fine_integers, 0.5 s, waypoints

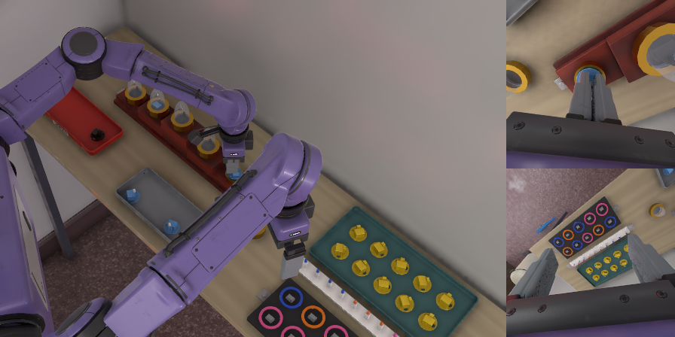R 520 -212 415, 0 0 -100, 0 100 0, 94. L 592 201 78, 0 0 -100, 27 96 0, 7. Base. Camera 260 -685 1323, 24 55 -80, 94 -35 5
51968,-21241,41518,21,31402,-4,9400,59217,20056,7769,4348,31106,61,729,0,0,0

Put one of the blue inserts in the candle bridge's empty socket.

51958,-21254,41523,25,31401,-9,9400,59246,20064,7092,4353,31108,59,426,-1,0,1
